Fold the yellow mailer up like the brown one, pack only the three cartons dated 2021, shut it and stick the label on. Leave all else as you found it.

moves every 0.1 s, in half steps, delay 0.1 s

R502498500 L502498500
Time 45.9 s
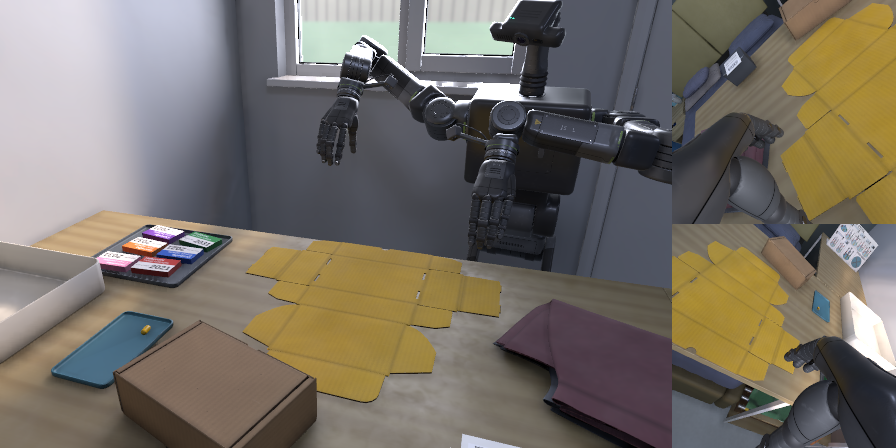C524 R509580542500600500460500408096t515488623i521606624m504606625r487607622l472604602e528529642 L576599469500600500540500592096t515512623i521394624m504394625r487393622l472396602e661560466

R502490502e492506504 L502490502e494514502
R504474504e482510509 L502472502e490532508
R504456504498500502500e474504509 L502454504498500502500e485538517
R504448502e472492505 L504448502e483534525
R502450500e472484499 L504454502e481530531
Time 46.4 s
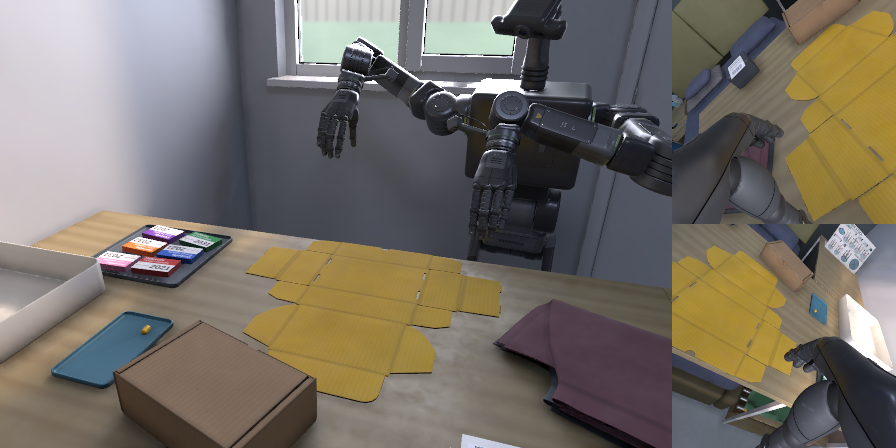C524 R509575542500600499460499408096t515488623i521606624m504606625r487607622l472604602e525530643 L576593470499600500540501592096t515512623i521394624m504394625r487393622l472396602e659565467

R502462498e474482497 L502468500502500498500e481532533
R500482496502500498500e480494495 L502486498e477544531
Re490502496 Le483538519
L502504498
hold
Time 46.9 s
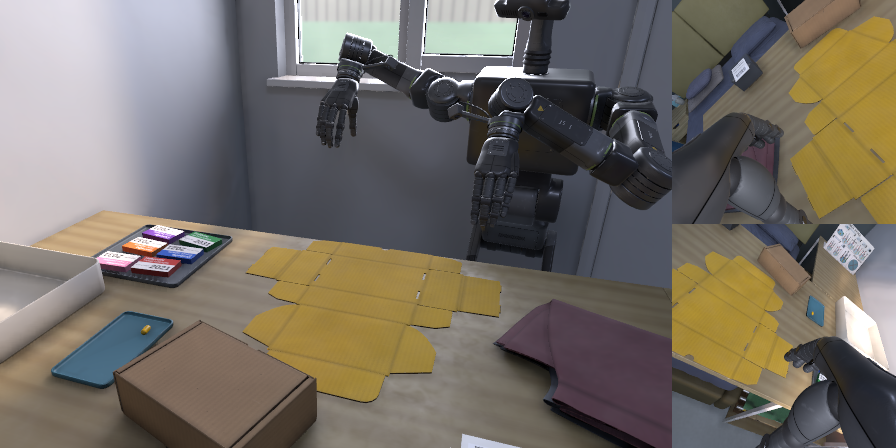C524 R509569542501600500460500408096t515488623i521606624m504606625r487607622l472604602e520527642 L576588470500600501540499592096t515512623i521394624m504394625r487393622l472396602e655574474

hold
hold
B500499500
B498493502
B496484504
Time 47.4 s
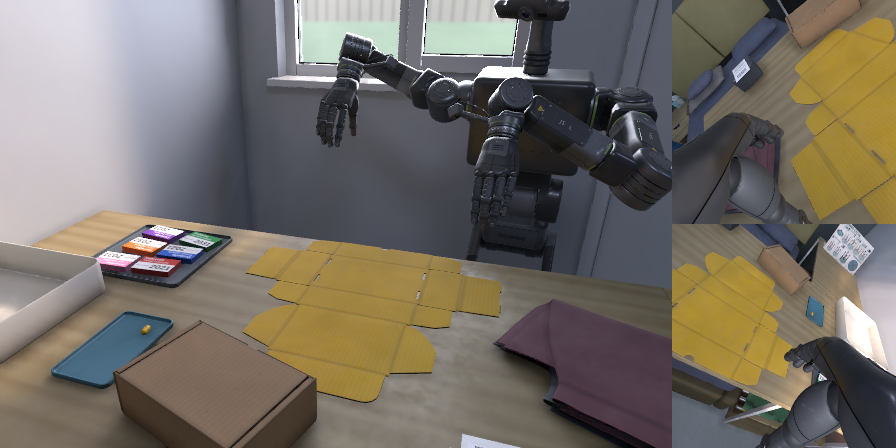C524 R509569542500600500460500408096t515488623i521606624m504606625r487607622l472604602e520528642 L576588469500600500540500592096t515512623i521394624m504394625r487393622l472396602e655574474

B493474506
B491465508
B489458510
B488451512
B487446513
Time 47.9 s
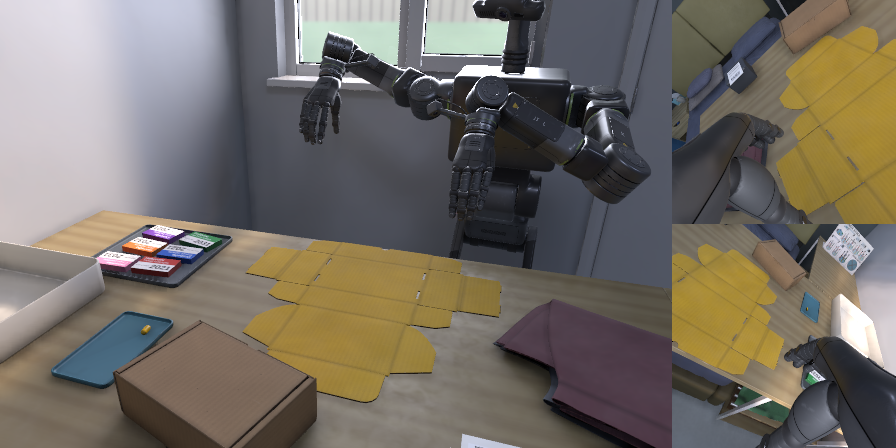C524 R496569549500600500462500407096t515488623i521606624m504606625r487607622l472604602e507528649 L565588479500600500538500593096t515512623i521394624m504394625r487393622l472396602e645574484

B486442514
B485439515
B485440514
B486441514
B486444514
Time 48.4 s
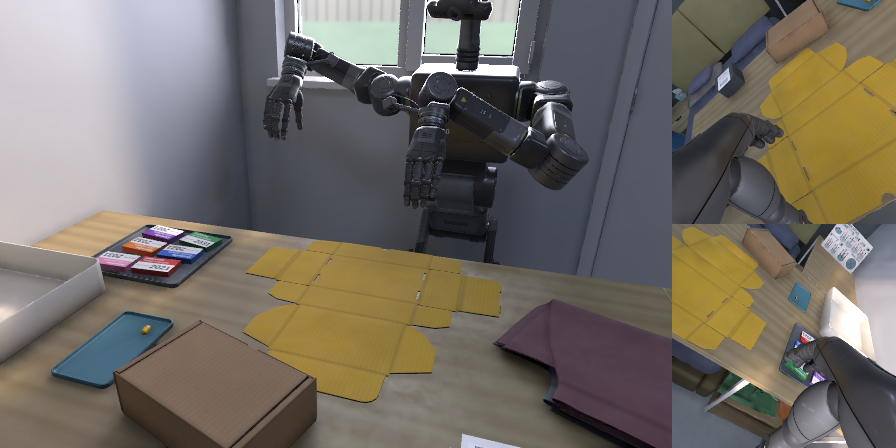C524 R471569561501600500467500406096t515488623i521606624m504606625r487607622l472604602e478528661 L544588495500600500533500595096t515512623i521394624m504394625r487393622l472396602e625574504

B487447513
B488453511
B490460509
B492468508
B494476506
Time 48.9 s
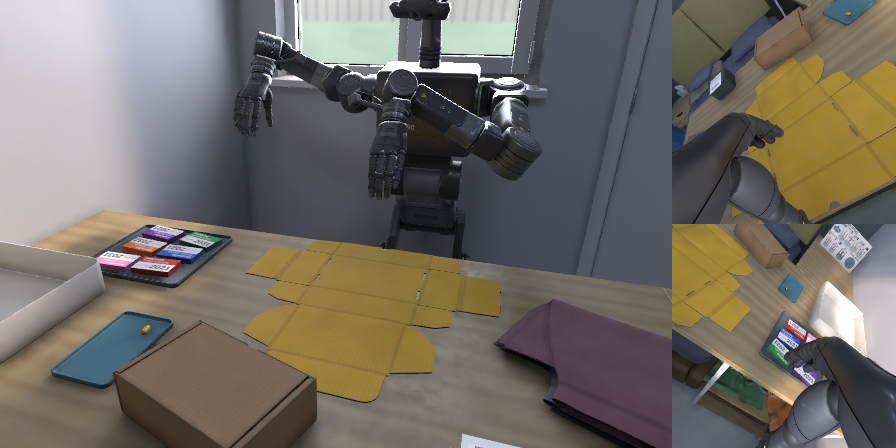C524 R450569571501600500472500404096t515488623i521606624m504606625r487607622l472604602e449527671 L526588507500600500528500596096t515512623i521394624m504394625r487393622l472396602e605574521

B496486504
hold
hold
hold
hold
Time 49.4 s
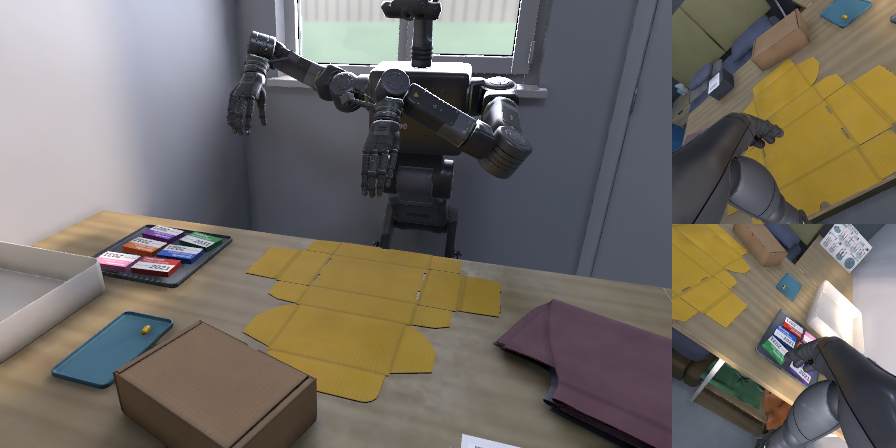C524 R449569571500600500472500404096t515488623i521606624m504606625r487607622l472604602e446527672 L525588508500600500528500596096t515512623i521394624m504394625r487393622l472396602e603574523

hold
hold
hold
hold
hold
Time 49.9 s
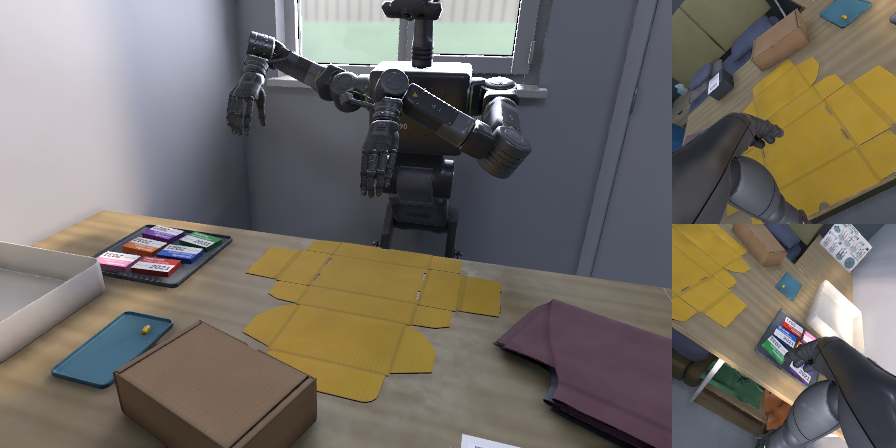C524 R448569571501600500472500404096t515488623i521606624m504606625r487607622l472604602e446528673 L524588509500600500528500596096t515512623i521394624m504394625r487393622l472396602e602574524

hold
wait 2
R502498498
R500500494e492512494
R498504488500498498500e482528489
R493508482498496494500e475540481
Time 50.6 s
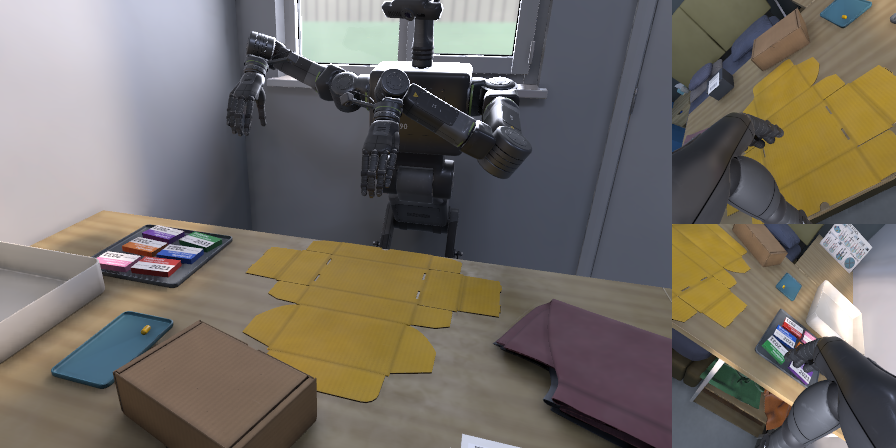C524 R448569571501600500472500404096t515488623i521606624m504606625r487607622l472604602e444530671 L524588508500600500528500596096t515512623i521394624m504394625r487393622l472396602e602574524

R491510476498494494500e471548473
R493514468500494494500e467556463
R496518460500492494500e464564449
R500520452500492492500e464570439
R506522444502490494500e465570427
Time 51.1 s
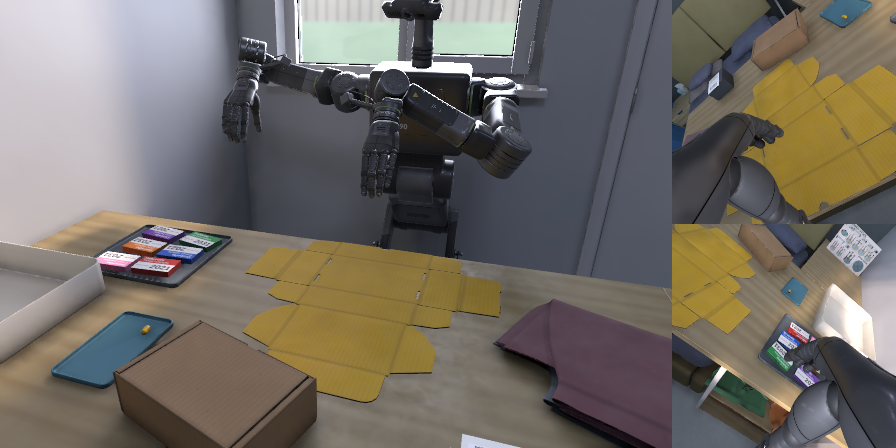C524 R446573563506600499478501403096t515488623i521606624m504606625r487607622l472604602e436544661 L524588508500600500528500596096t515512623i521394624m504394625r487393622l472396602e602574524

R514524437502486494500
R521526431504484496500e474572405
R531522425506482496500e482564395
R541516422506482500500
R549512422506480502500
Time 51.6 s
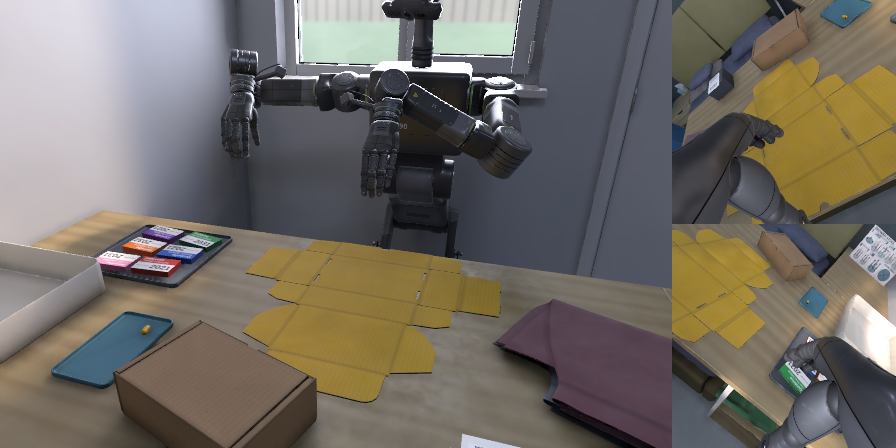C524 R449579549511599503489504401096t515488623i521606624m504606625r487607622l472604602e431558642 L524588508500600500528500596096t515512623i521394624m504394625r487393622l472396602e602574524

R557510424508480504500
R561504428508480506500
R563500433508482508500
R564496441506482508500
R560492452506482510500
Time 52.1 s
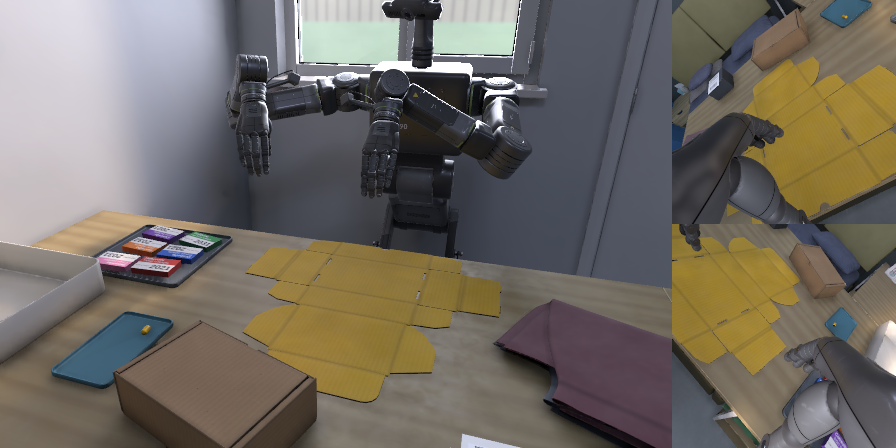C524 R462581530507599512505511401096t515488623i521606624m504606625r487607622l472604602e433567613 L524588508500600500528500596096t515512623i521394624m504394625r487393622l472396602e602574524

R554490460504484510500
R547490468504488508500
R539492476502492506500
R527494485502494504500
R516494491
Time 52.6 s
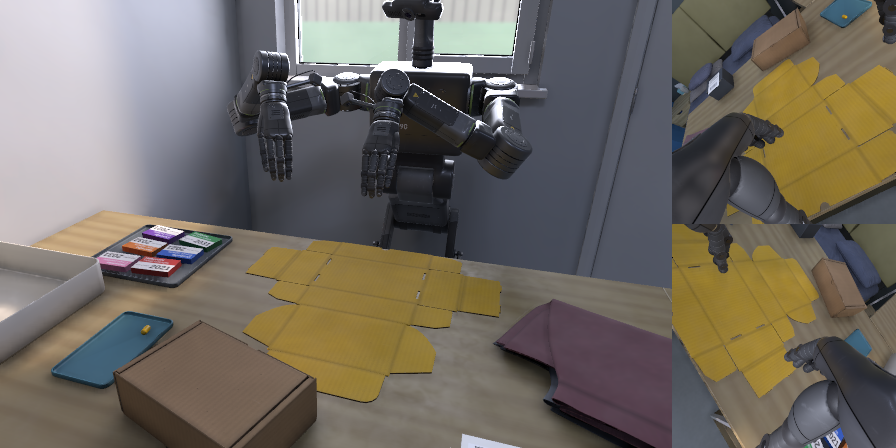C524 R474580520499599517516517403096t515488623i521606624m504606625r487607622l472604602e440567596 L524588508500600500528500596096t515512623i521394624m504394625r487393622l472396602e602574524

R506496498500498502500
hold
hold
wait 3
R504496502
R506494504
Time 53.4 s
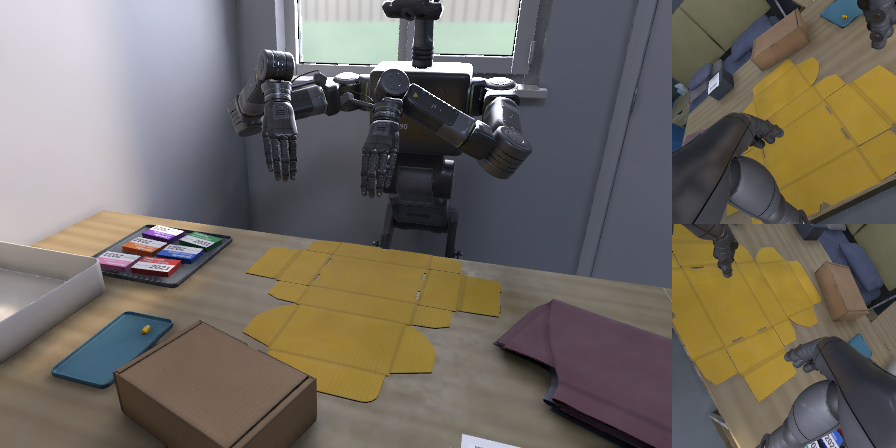C524 R475580519497598517517518403096t515488623i521606624m504606625r487607622l472604602e441566594 L524588508500600500528500596096t515512623i521394624m504394625r487393622l472396602e602574524

hold
R504496502
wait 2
Lt502499500i500499499
Lt527482502i501494497m500494499r500498500
Lt554452492i503477488m500480496r499489496l498497498
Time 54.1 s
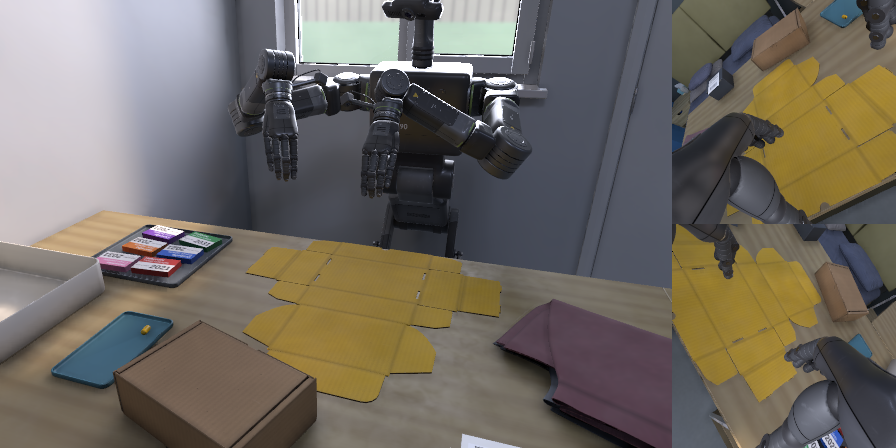C524 R476579519497598517517518403096t515488623i521606624m504606625r487607622l472604602e441566594 L524588508500600500528500596096t516512623i521394624m504394625r487393622l472396602e602574524

Lt557424473i504470481m500466487r497475488l495493495
Lt527410455i504473479m500466484r496471483l491486488
Lt491425457m500477485l490485486
Lt479455472m500489491r498489491l493487488
Lt482482490i501495495m501492492r499493493l496494493
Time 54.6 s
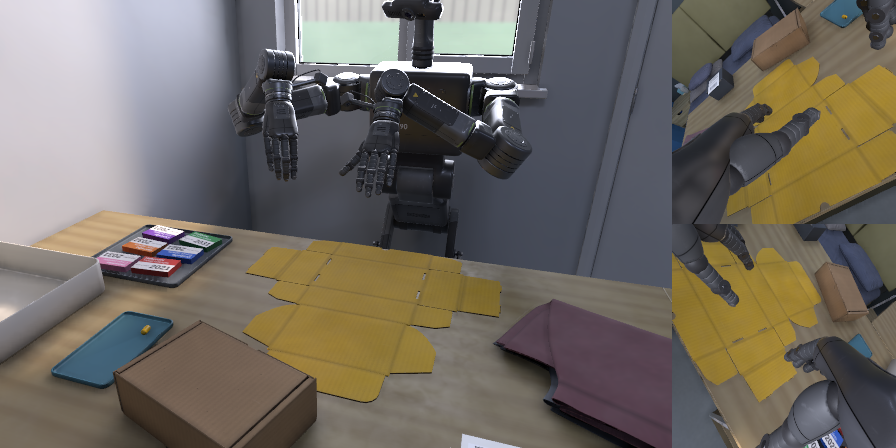C524 R476579519497598517517518403096t515488623i521606624m504606625r487607622l472604602e441566594 L524588508500600500528500596042t575415584i526362602m504355610r484363606l465386595e602574524

Lt490495499r499494493l498496496
Rt502501500i500501499 Li501497497l499499499
Rt527518502i501506497m500506499r500502499 Lt498499500m500499499l499497497
Rt554548492i503523488m500519496r499511496l498503498 Ll500500499
Rt558576473i504530481m500534487r497525488l495507495
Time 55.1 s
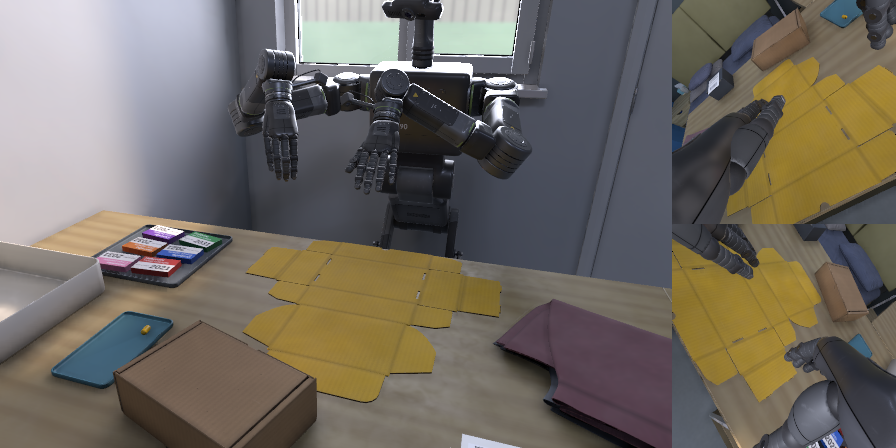C524 R476579519497598517517518403096t521491624i521607624m504607625r487607621l472604602e441566594 L524588508500600500528500596030t555396575i527357597m505347602r483355598l461380589e602574524

Rt527590455i504528479m500534484r496529483l491514488
Rt491575457i503515486m501527482l490515486 Lt501500500l499496495
Rr498510492l493513488
Rt482518490i501505495m500507493r499508492l496506493
Rt490505499r499507493l498504496
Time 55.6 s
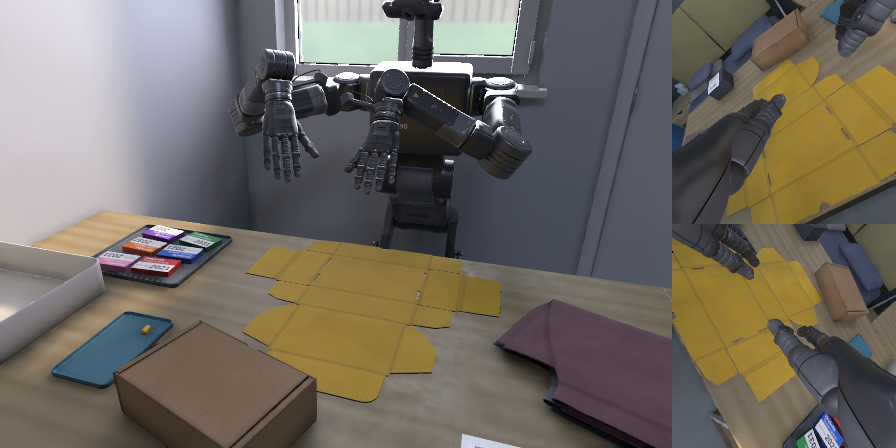C524 R476579519497598517517518403030t562601575i526640600m505651604r483639604l462619590e441566594 L524588508500600500528500596030t557397574i527356597m505347602r483355597l461380589e602574524

R500506496500502500500t496502500l499501499 L514502491500502500500t498499500e518494495
R495524484500504500500t498501500i500501498m500501499l499503497 L545512468504508498500e558488488
R493542470500506500500i500501498l500500499 L574522445506512498500e590496486
R493550462502508500500 L588528435508514498500t500500501e598510494
R493552462502508500500i500501498 L587530433508514498500t501501500e590516500
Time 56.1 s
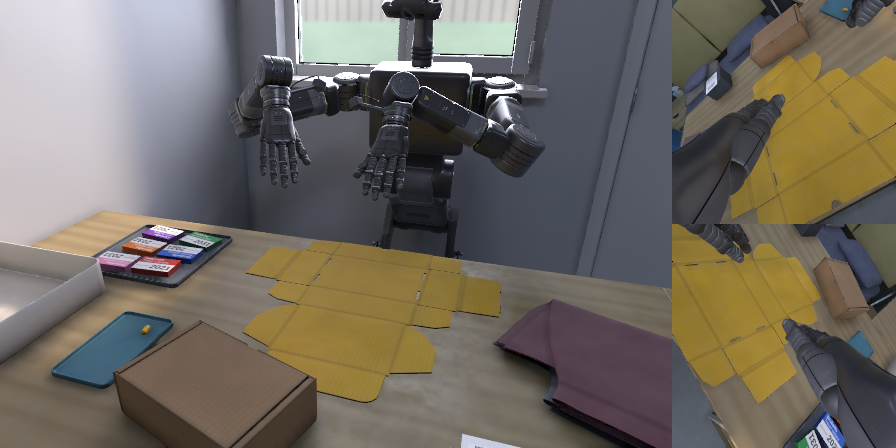C524 R474585515498598518515518403030t556604575i527642598m504654602r483645597l461620589e442569592 L533591501502600503533497594029t556396574i527356597m505347602r483355597l461380589e616574522

R489550464500508500500l499504495 L586528435508514498500
R489550466500508502500t501500500 L586530435508514496500t499499500
R489550466500508502500 L586528435508516496500t498499500
R491552466500508500500 L585528433506516498500t499500500
R491552466500508500500t497501500 L585528433506514498500
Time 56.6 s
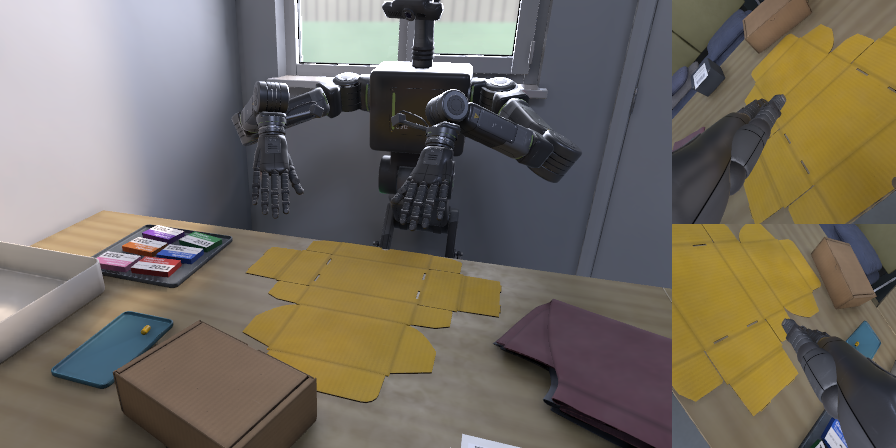C524 R472597507499598519508519402029t557603575i526641600m504654602r482645597l461620589e444573590 L552598486505599509544490589030t556396574i527356597m505347602r483355597l461380588e632576523

R495552470500506500500 L583528433506514498500t500500501
R495554474498506500500 L583532433508514496500
R497556480t501500500 L576540435506512498500t499499500
R499556484498504500500 L558556444504510498500
R502554488498504502500 L534570459
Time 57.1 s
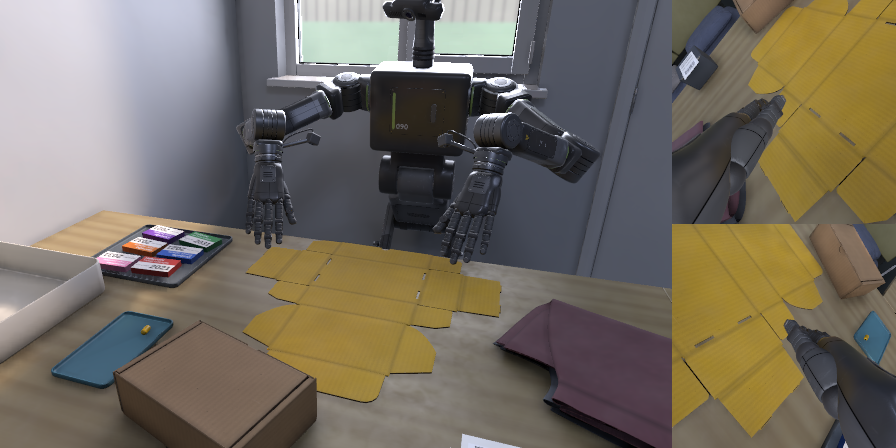C524 R470611500500598519503519402028t554604575i526641600m504654602r482645597l461620589e448578587 L572606470509599514554483583030t556396575i527356597m505347602r482355597l461380588e643577526

R504556490t501500500 L513584473t501501500
R504546492498502500500 L497576486498498500500
R502526498 L496546496t501500500
R500506500t497501500
R500498502498500500500 L500496502t499499500
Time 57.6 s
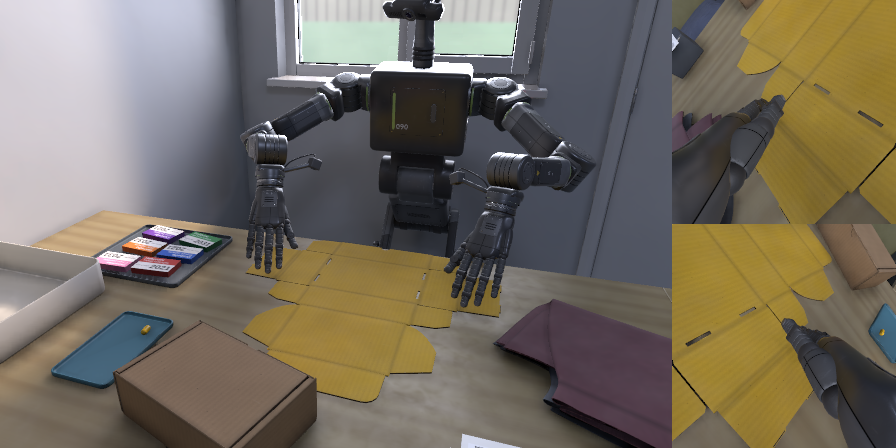C524 R470623497500598518501518402029t557603574i526641600m504654602r482645597l461620589e450583587 L576624463510598515555482582030t557397574i527356597m505347602r482355597l461379588e642584528

hold
Rt501500500
Lt501501500
hold
R500496502t501500500 L500494502t499500500
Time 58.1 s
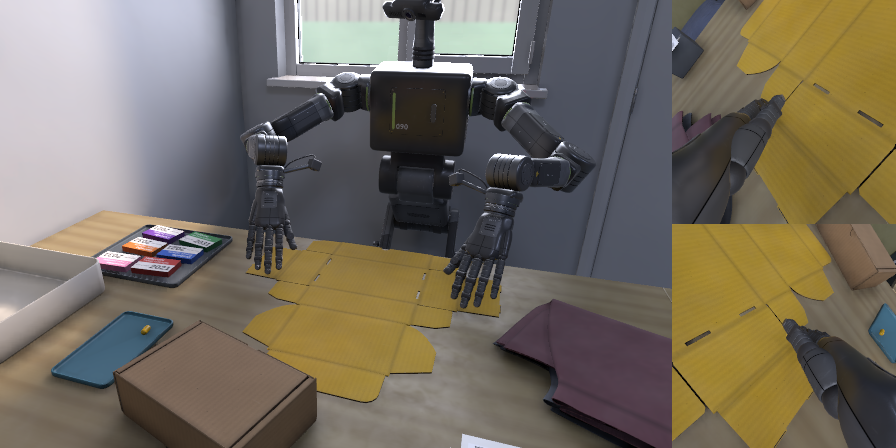C524 R470623497500598518501518402029t556604574i526641600m504654602r482645597l461620588e450583587 L576623463510599514555483582030t556396574i527356597m505347602r482355597l460379588e642584528

Lt499500500
hold
Rt497501500
hold
R500498502
R500510500t501500500 L500512502
R498526500e502504500 L500526502
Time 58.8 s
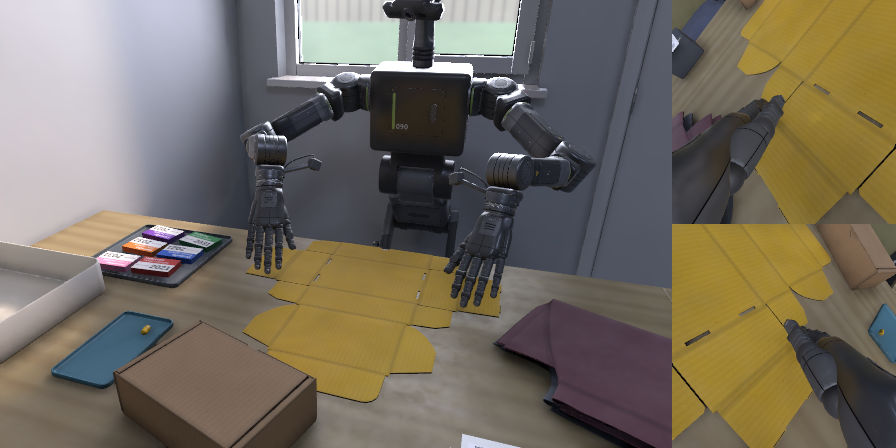C524 R470623497500598518501518402028t554605574i526641600m504654602r482645597l461621588e450583587 L576623463510599514555483582030t555396574i527356597m505347602r482355597l460379588e642583528

R502534502 L498534506500502500500
R504530506502498500500t501500500 L498530510l500501500
R513518514504496500500 L499516518502504498500
R519504519504494500500 L499502528504506498500
R519496535506492502500t497501500i501502497 L508494542506510496500l499496495
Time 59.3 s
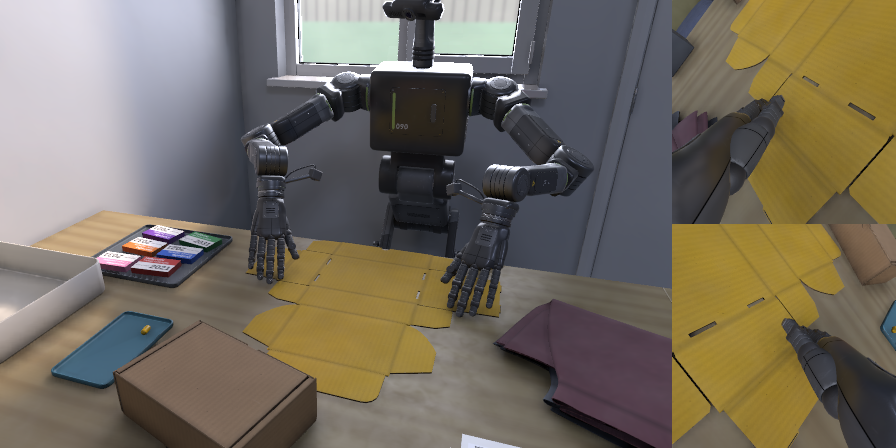C524 R471629498500598519503519402030t557604574i526642600m504655600r482645597l461621588e450585588 L576629465511598515556482581030t555396574i527356597m504346601r482355597l461382591e642586529

R516494549508490502500t496501500i501502497m501498502 L518494549508510496500
R512492558510490502500t497501500i501502496 L526492553508510494500m501502502
R512492558510490500500t502499500i501502496m501497503 L526492555508510494500
R510492558510490500500t502499500i501503495 L526492555508512494500m501503503
R510494558510488502500i500500499m501497503 L526492553508512494500m501503503
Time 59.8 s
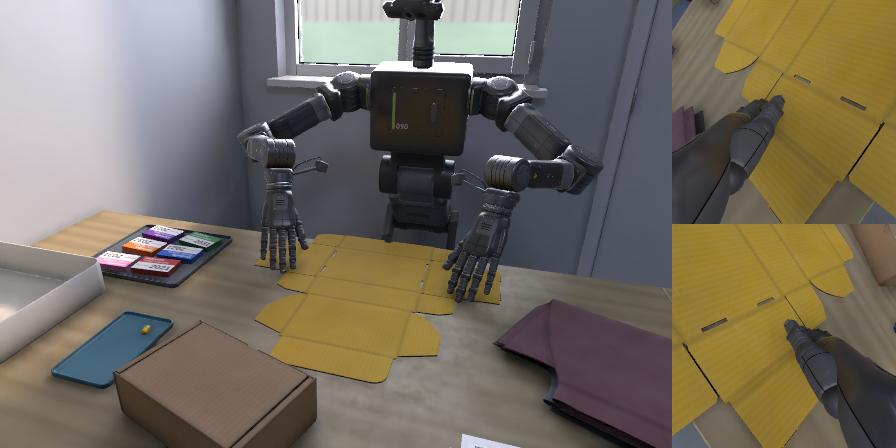C524 R475628510497597524510524403029t555604574i527642599m504654600r482645597l460621588e447585594 L580628477516597518562476575031t555396574i527356597m504345600r482355597l460379588e649586532

R510494558510488502500m501497504 L528492553508512494500m501503504
R510494556508490502500m502497504 L526492553508510494500
R510496552508494500500i500503497m502497504 L522494549506508496500m501503504
R512498544506496500500 L518496543506504498500
R507498528i500503495 L511498528504502498500m501504504
